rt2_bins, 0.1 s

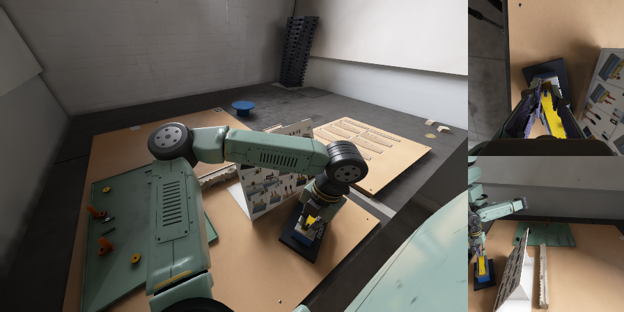R 329 -363 120, 0 0 -100, 99 12 0, 17. Base. Camera 230 -45 577, 67 -41 -62, -52 -86 0

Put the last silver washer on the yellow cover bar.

0 128 128 132 128 128 128 200 128 128 128
